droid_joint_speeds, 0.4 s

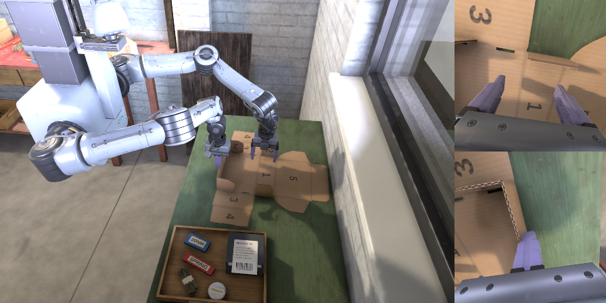R joints 103 -13 -115 79 -64 17 98, 436 117 58, 1 0 -100, -100 9 -1, 0. L joints 98 17 -122 61 -67 21 41, 621 200 44, 0 0 -100, 100 -8 0, 84. Torso joints 558. Base. Camera 586 -842 1000, -9 74 -67, 99 11 0

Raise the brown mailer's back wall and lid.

[0.00, 0.00, 0.00, 0.00, 0.00, 0.00, 0.00, 1.00, -0.01, 0.06, -0.11, -0.27, 0.00, 0.15, -0.30, 0.11, 0.001, 0.000, 0.000, 0.000]
